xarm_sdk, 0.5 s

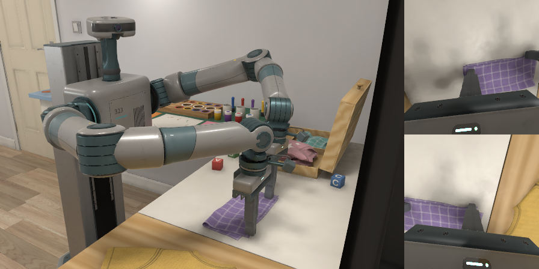R 679 -175 15, 0 0 -100, 0 -100 0, 0. L 654 19 18, 0 -14 -99, 1 -99 14, 0. Base. Camera 980 -897 549, -49 80 -33, 85 52 -1
right.set_servo_cartesian([679.1, -175.2, 14.5, -179.9, 0.1, 0.2])
right.set_gripper_position(0)
left.set_servo_cartesian([653.8, 18.6, 18.1, 172.0, 0.0, 0.3])
left.set_gripper_position(0)
base.move(0.0, 0.0, 0.0)

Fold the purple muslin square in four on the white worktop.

right.set_servo_cartesian([676.1, -189.8, 20.3, -179.9, 0.1, 0.2])
right.set_gripper_position(2)
left.set_servo_cartesian([653.7, 18.8, 17.9, 171.9, -0.1, 0.4])
left.set_gripper_position(2)
